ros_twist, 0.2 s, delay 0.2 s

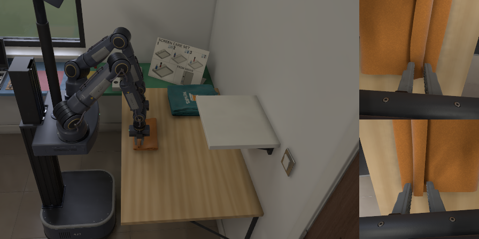R 399 -100 848, -1 6 -100, 100 -1 -1, 24. L 408 111 848, 0 -5 -100, -100 0 0, 16. Base. Camera 337 -1443 2172, 16 75 -64, 99 -13 9

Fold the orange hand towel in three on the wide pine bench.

right_twist: {linear: {x: -0.018, y: -0.004, z: 0.007}, angular: {x: 0.00, y: 0.00, z: 0.00}}
right_gripper: {position: 0.056}
left_twist: {linear: {x: -0.019, y: -0.001, z: 0.012}, angular: {x: 0.00, y: 0.00, z: 0.00}}
left_gripper: {position: 0.056}
cmd_vel: {linear: {x: 0.000, y: 0.000}, angular: {z: 0.00}}
